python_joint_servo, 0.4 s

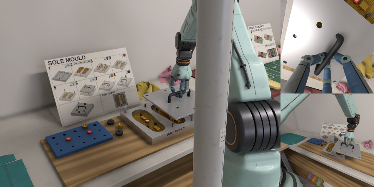R joints 28 36 88 5 49 -30, 484 -263 124, 1 -1 -100, 100 0 1, 0, tips 0 -7 146, 6 4 146, -6 3 147. Torso joints 280. Base. Camera -297 527 657, 73 -53 -44, -58 -82 3
arm.servo_j([0.486, 0.635, 1.532, 0.080, 0.848, -0.532])
arm.gripper.move(0.000)
arm.move_thumb(0.000, -0.007, 0.146)
arm.move_index(0.006, 0.004, 0.146)
arm.move_middle(-0.006, 0.003, 0.147)
torso.move(0.280)
base.move(0.000, 0.000, 0.000)

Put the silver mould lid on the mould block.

arm.servo_j([0.340, 0.565, 1.665, 0.064, 0.781, -0.380])
arm.move_thumb(0.000, 0.004, 0.140)
arm.move_index(-0.007, -0.003, 0.137)
arm.move_middle(0.009, -0.006, 0.137)
